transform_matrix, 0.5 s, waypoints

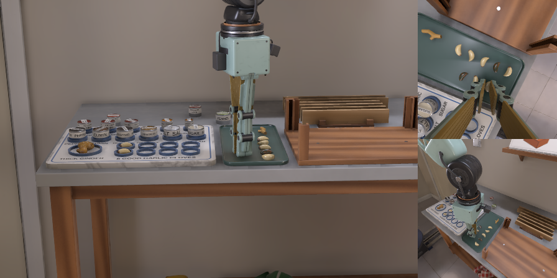R 386 -834 29, 0 0 -100, -96 -28 0, 12. Camera -1024 -741 472, 96 -1 -29, -2 -100 -1
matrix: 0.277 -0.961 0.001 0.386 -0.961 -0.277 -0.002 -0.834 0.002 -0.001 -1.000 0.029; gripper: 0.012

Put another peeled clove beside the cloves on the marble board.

matrix: 0.276 -0.961 0.002 0.386 -0.961 -0.276 -0.002 -0.791 0.003 -0.001 -1.000 0.064; gripper: 0.011
